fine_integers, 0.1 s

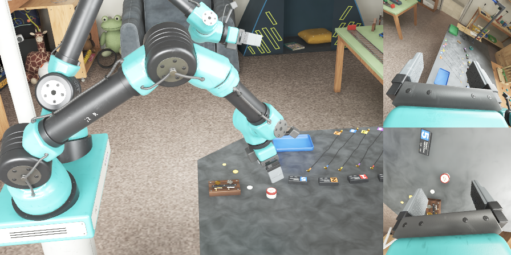R 670 -81 121, 30 11 -95, 19 -98 -6, 94. L 694 332 388, 95 4 -29, 11 -97 21, 94. Camera 425 -1256 891, 2 89 -46, 100 -5 -7
66979,-8081,12057,-30044,-2761,-4852,9400,69435,33158,38773,24241,3285,17995,9400

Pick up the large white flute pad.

65849,-5526,10403,-30737,-1497,-2801,9400,69444,33153,38797,24229,3277,17999,9400
